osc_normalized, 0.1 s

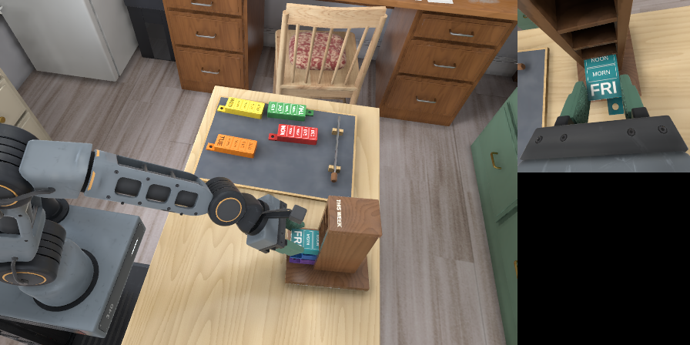R 594 115 106, 74 5 -67, 7 -100 0, 45. Base. Camera 567 -211 809, -8 56 -83, 99 17 1

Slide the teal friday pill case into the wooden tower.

[0.045, 0.004, -0.001, 0.000, 0.000, 0.000, 0.17, 0.000, 0.000, 0.000]
